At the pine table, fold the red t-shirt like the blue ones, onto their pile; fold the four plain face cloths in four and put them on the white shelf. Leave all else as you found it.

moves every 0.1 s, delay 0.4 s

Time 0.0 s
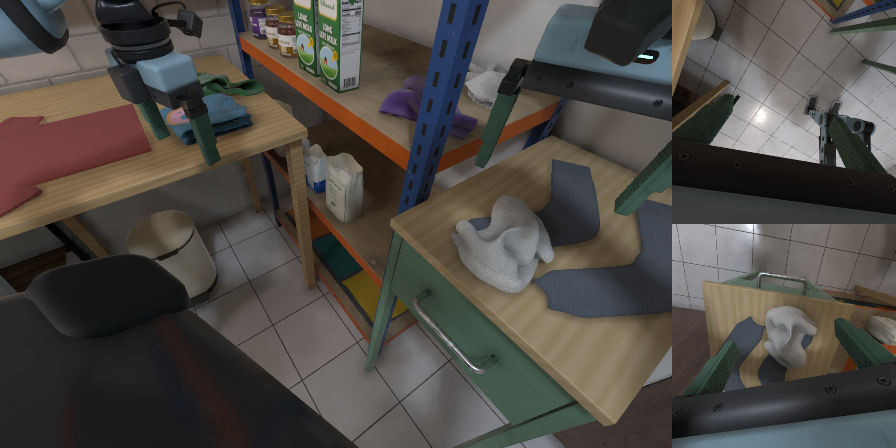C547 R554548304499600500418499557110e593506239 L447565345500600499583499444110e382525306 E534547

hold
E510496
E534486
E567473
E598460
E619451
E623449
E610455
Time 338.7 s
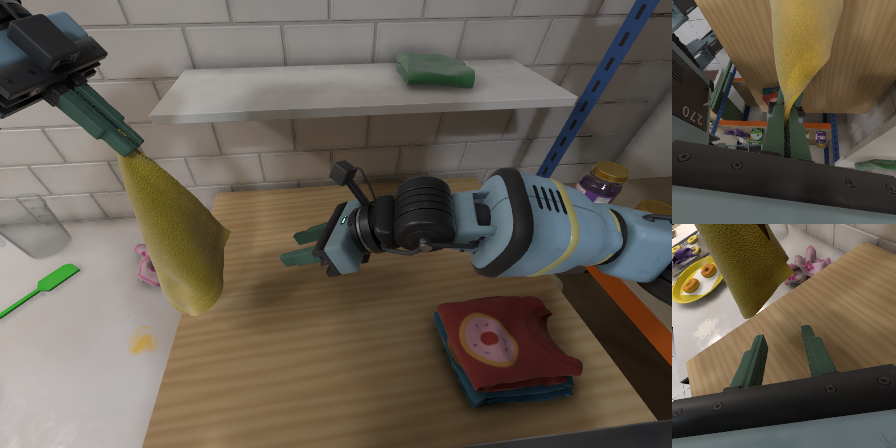C545 R486594327419555522532508595040e605567299 L446547325558581490522497598003e382514262 E494545

R499501499502498501500 L499500503500490493500
R499500500502498502500 L499498503500490493500
R499502499502498501500 L499500503500490493500
R498502499502498501500 L500500503500490493500
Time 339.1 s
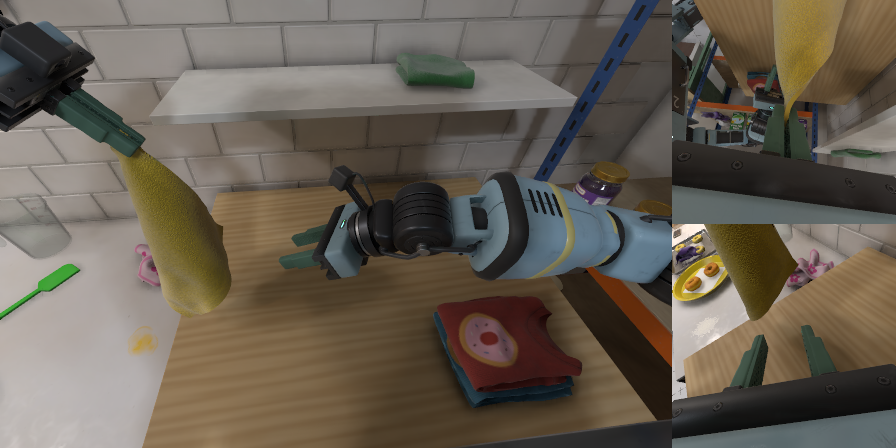C545 R485595326418553521529506596040e605567299 L446547326567574500505496600003e376519258 E494545

R498501499502498501500 L500500502500490493500
R499502500502498501500 L499500502499490493500e493504489
R499502500502498501500 L499500503499490494500
R499502500502498501500 L500500503500491494500
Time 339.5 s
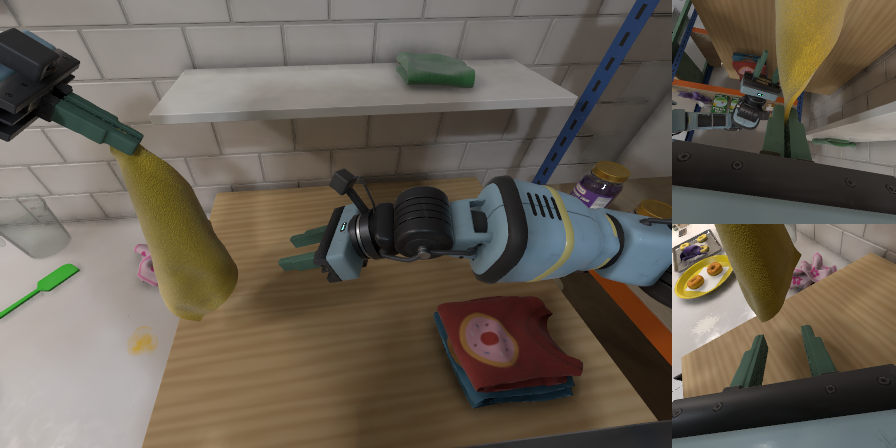C545 R484596326416551521526503597040e606568298 L445547327574567510490497599003e372523254 E494545

R499501500
L499500500500498499500
hold
L500500500
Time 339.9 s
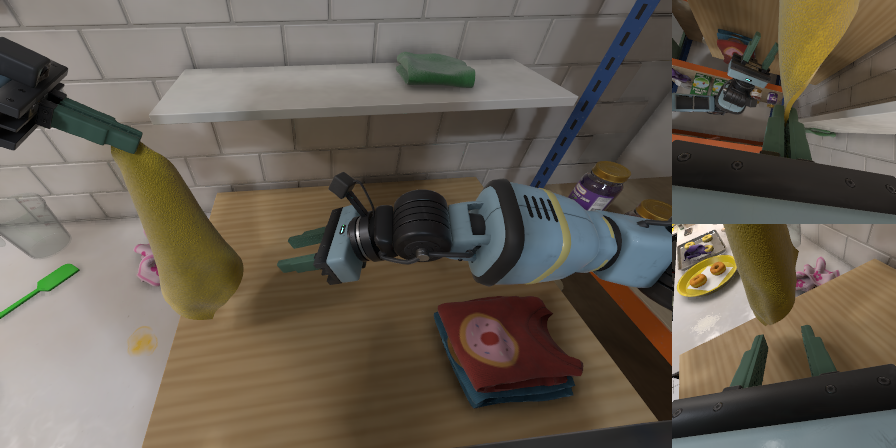C545 R484596326415548520523500597040e606569298 L445547328578560520475499597003e369525249 E494545

hold
hold
hold
hold
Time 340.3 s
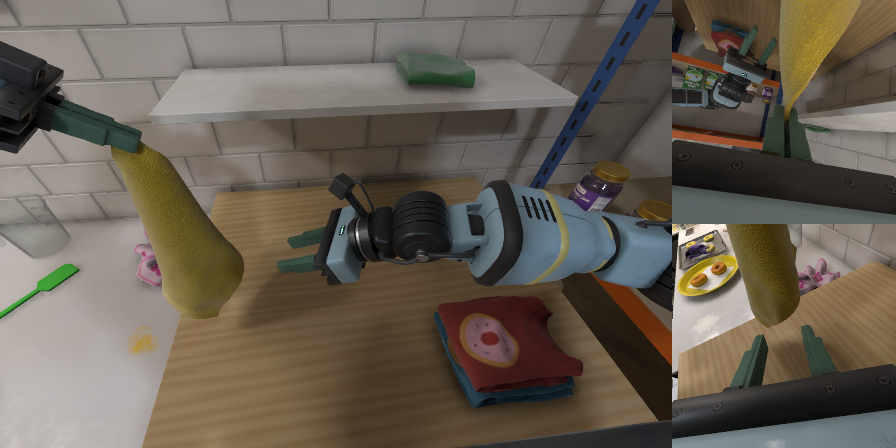C545 R483597326415548519522500598040e606569298 L445547328578558523472500596003e368526247 E494545

hold
hold
hold
hold
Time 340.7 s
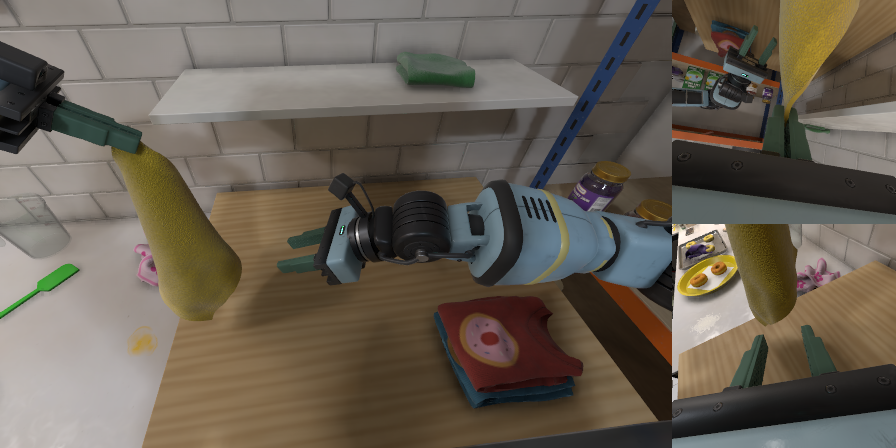C545 R483597326415548519522500598040e606569298 L445547328578558523472500596003e368526247 E494545

hold
hold
hold
hold
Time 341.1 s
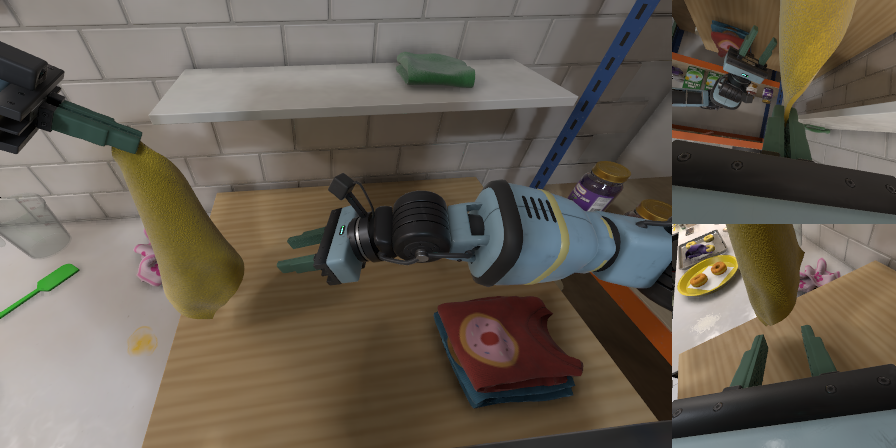C545 R483597326415548519522500598040e606569298 L445547328578558523472500596003e368526247 E494545

hold
hold
hold
hold
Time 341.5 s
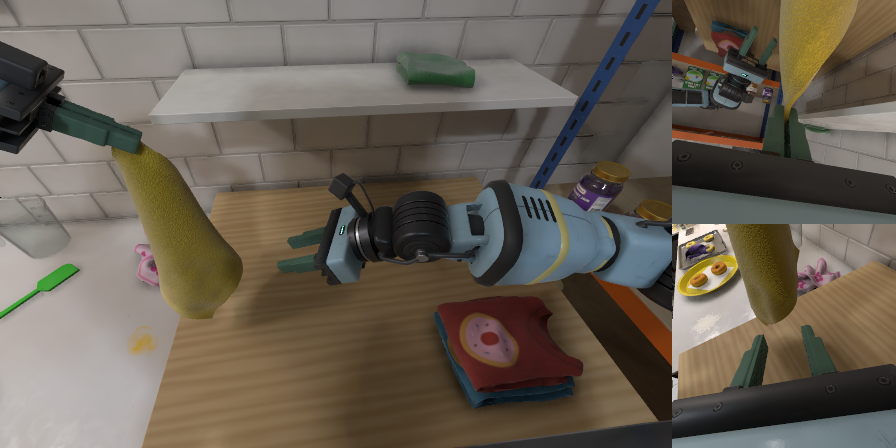C545 R483597326415548519522500598040e606569298 L445547328578558523472500596003e368526247 E494545

hold
hold
hold
hold
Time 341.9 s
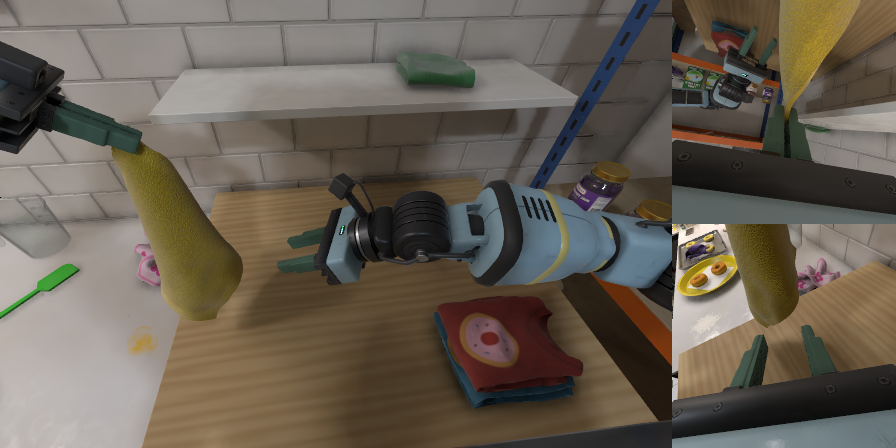C545 R483597326415548519522500598040e606569298 L445547328578558523472500596003e368526247 E494545

hold
hold
hold
hold
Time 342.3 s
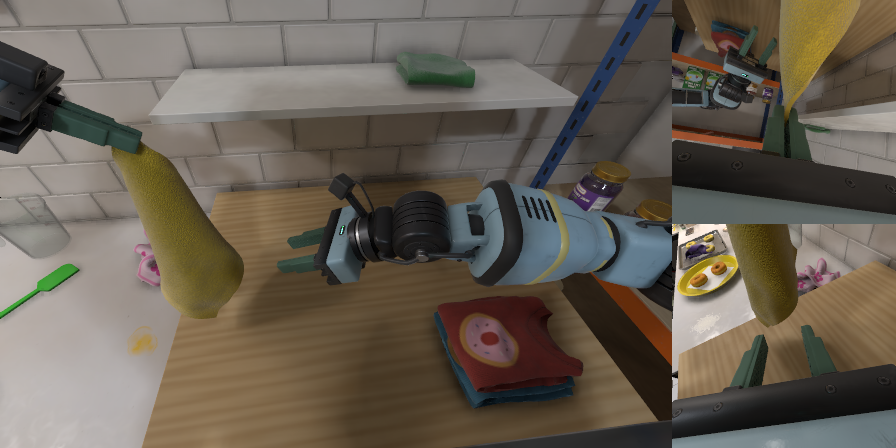C545 R483597326415548519522500598040e606569298 L445547328578558523472500596003e368526247 E494545

hold
hold
hold
hold
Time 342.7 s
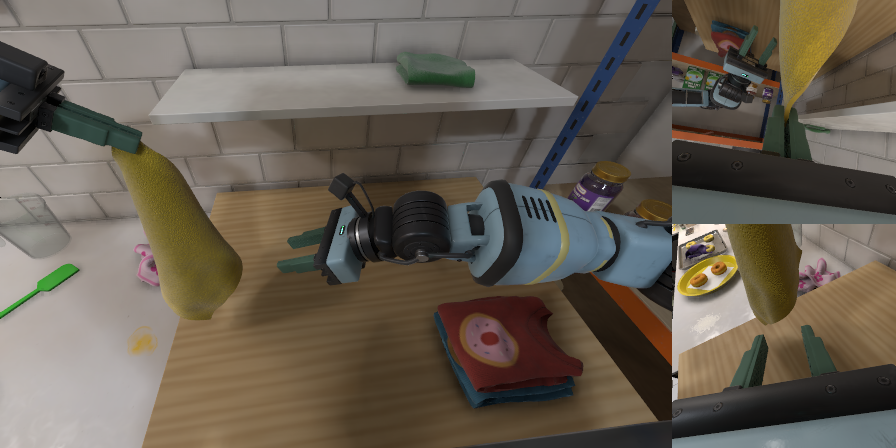C545 R483597326415548519522500598040e606569298 L445547328578558523472500596003e368526247 E494545

hold
hold
hold
hold
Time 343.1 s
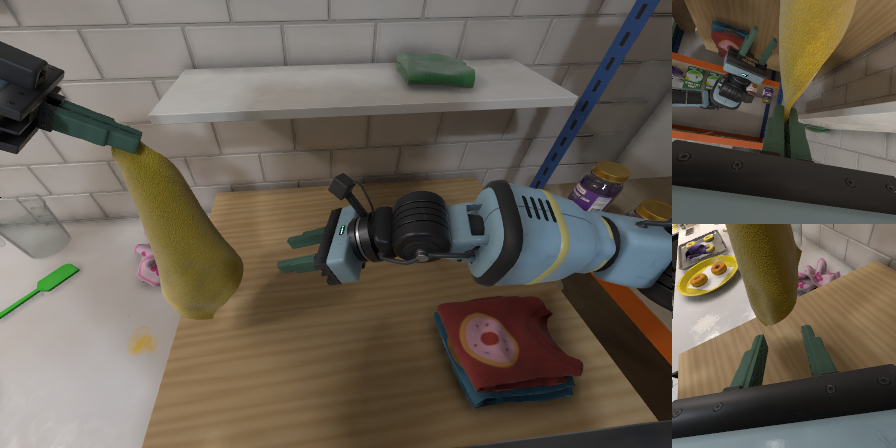C545 R483597326415548519522500598040e606569298 L445547328578558523472500596003e368526247 E494545

hold
hold
hold
hold
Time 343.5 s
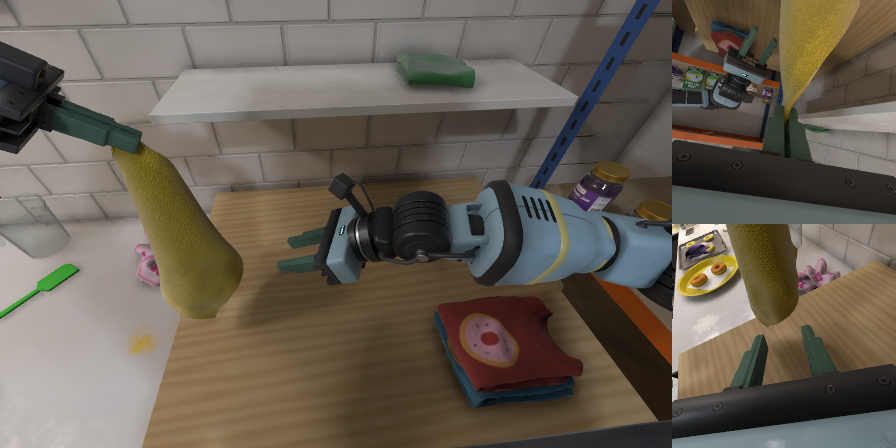C545 R483597326415548519522500598040e606569298 L445547328578558523472500596003e368526247 E494545

hold
hold
hold
hold
hold
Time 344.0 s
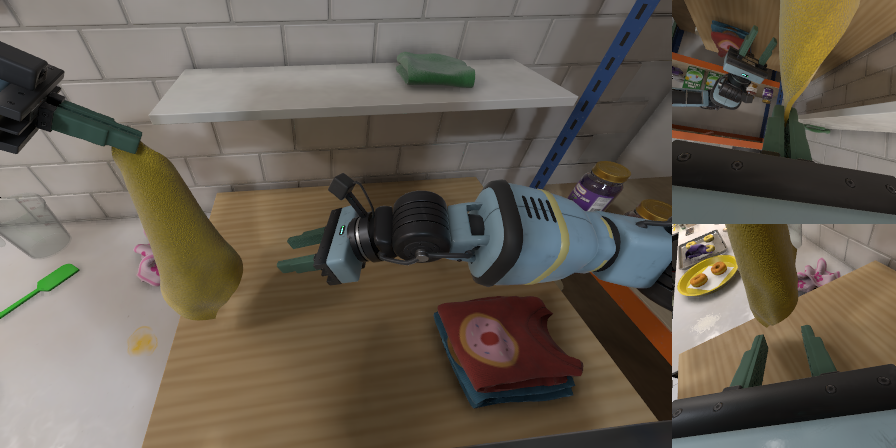C545 R483597326415548519522500598040e606569298 L445547328578558523472500596003e368526247 E494545

hold
hold
hold
L500500500500502502500
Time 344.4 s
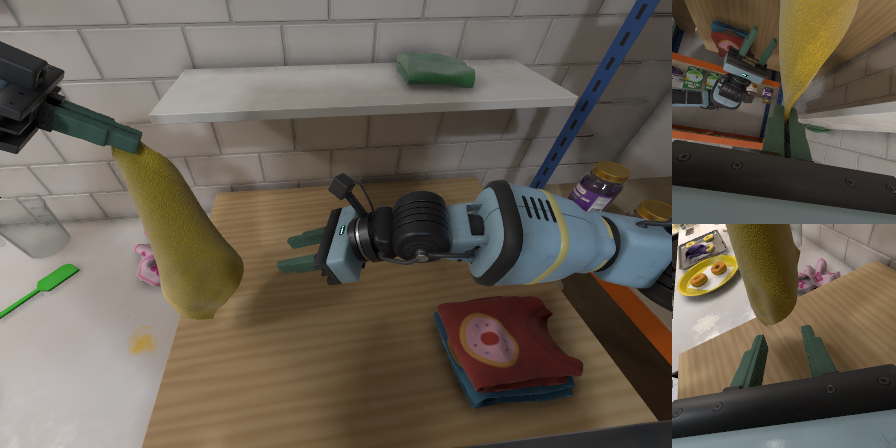C545 R483597326415548519522500598040e606569298 L445547328578558523472500596003e368526247 E494545

L500500499499503505500
L501500499499504507500
L501500499500505507500
L501500499500505507500
L500500499499505508500
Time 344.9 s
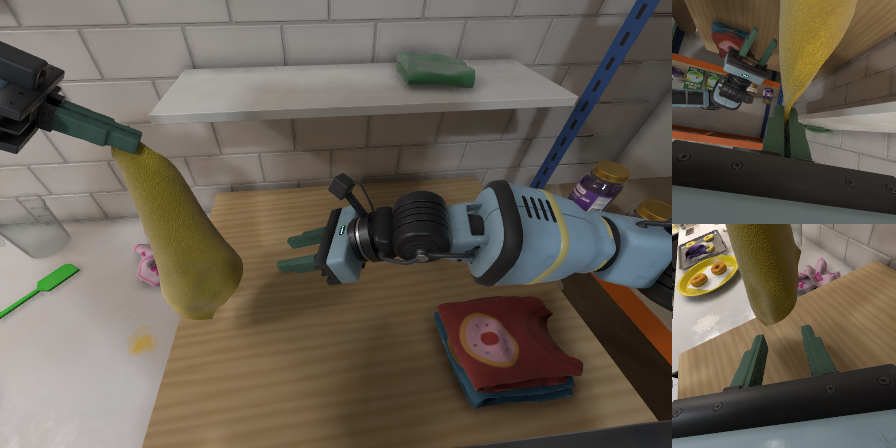C545 R483597326415548519522500598040e606569298 L445547328578559522474499596003e368526248 E494545

L500500499499506509500
L500500499500507509500
L500500498500507509500
L500500498499507510500e511487508
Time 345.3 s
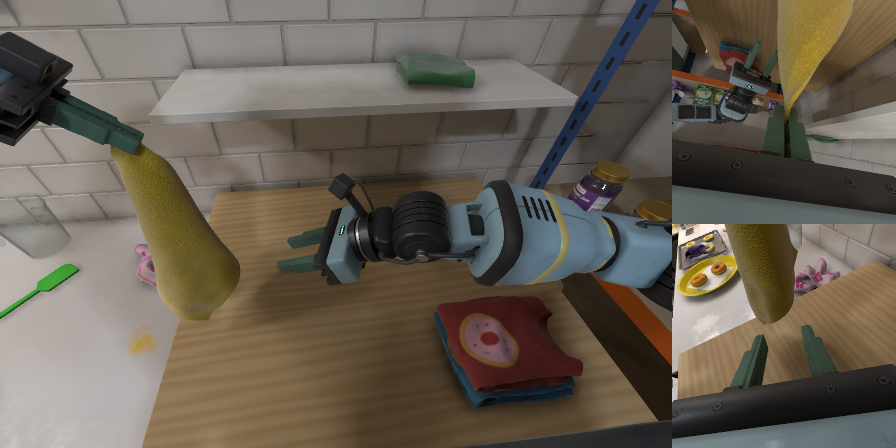C545 R483597326415548519522500598040e605569298 L445547328573567516480498598003e371523251 E494545

L500500499499507511500
L501500499499507510500
L500500498499508510500
L499499499500507509500
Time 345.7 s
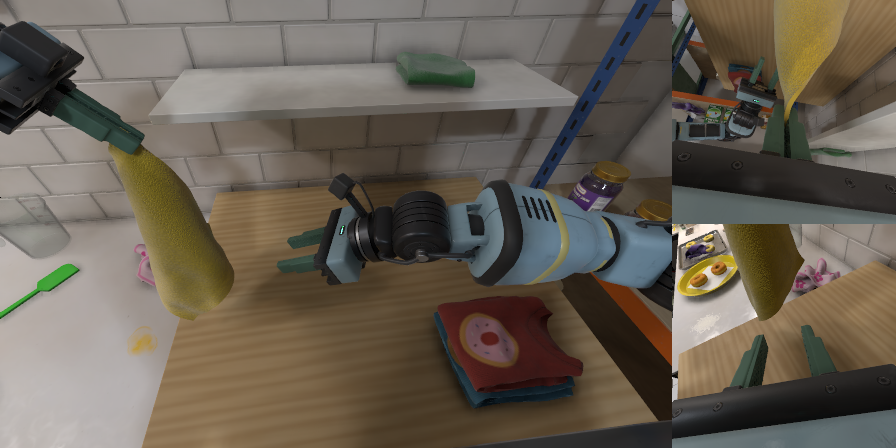C545 R483597326415548519522500598040e605569298 L445547327564576509490496599003e375519255 E494545

L500499499500506508500
L500500499499506508500
L500500499499506508500
L500500499500506507500
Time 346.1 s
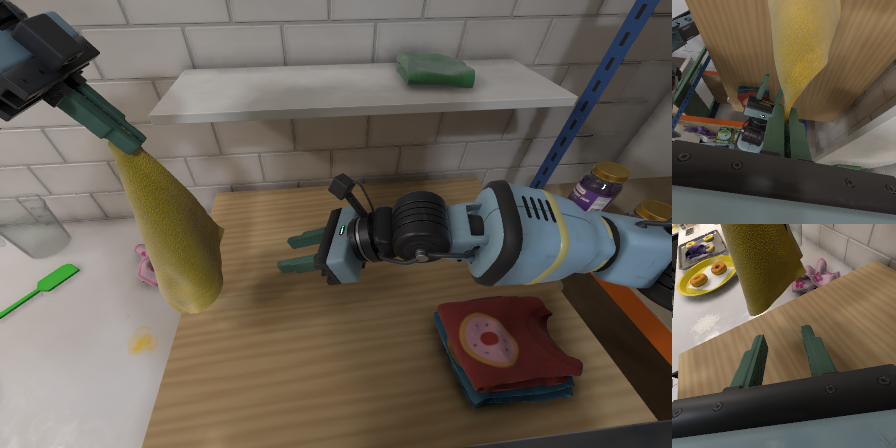C545 R483597326415548519522500598040e605569298 L445547326552585501502497600003e380514259 E494545

L500499499500505507500
L499499499500504506500
L500500500500503503500
hold
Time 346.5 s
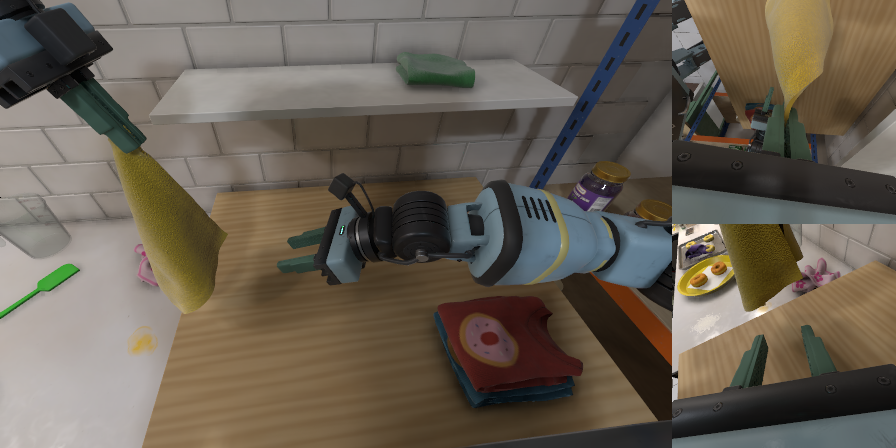C545 R483597326415548519522500598040e605569298 L445547326542591497511499599003e384511262 E494545

hold
hold
hold
hold
